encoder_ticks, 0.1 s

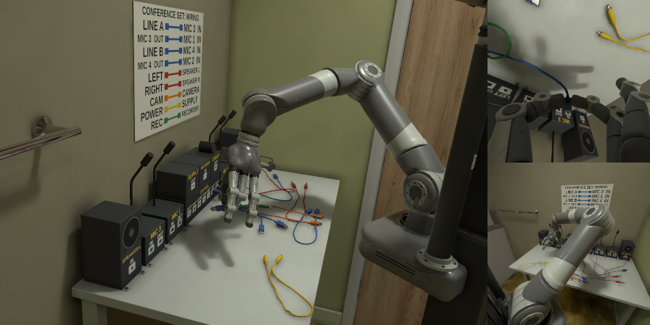R joints 12 48 87 107 -66 67 -93, 376 457 125, -3 32 -95, -95 27 13, 8, tips 0 -18 158, 30 94 177, 0 13 161, -30 94 176. Torso joints 563. Camera -430 1059 574, 74 -60 -30, -61 -79 7
2181,2591,3034,3270,1302,2811,992,8,0,-18,158,30,94,177,0,13,161,-30,94,176,563

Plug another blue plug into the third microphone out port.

2173,2558,3054,3258,1312,2846,1025,0,0,-11,154,30,94,177,0,3,156,-30,94,177,563
